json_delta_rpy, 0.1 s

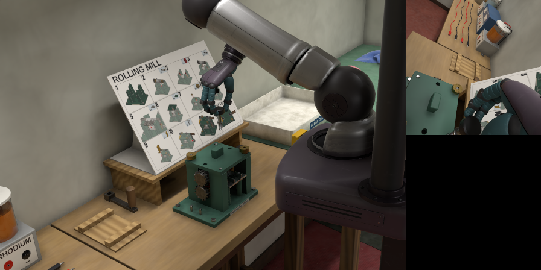R 469 -223 251, 1 1 -100, 45 89 2, 24, tips 15 28 124, 25 65 125, 6 67 126, -10 42 56, -22 42 51. Camera -195 950 798, 48 -77 -42, -86 -50 -6

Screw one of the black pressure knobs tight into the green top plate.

{"arm": {"position": {"x": -2.1, "y": 16.5, "z": 0.4}, "rotation": {"roll": 0.0, "pitch": 0.1, "yaw": 11.2}, "grip": 0.09}}
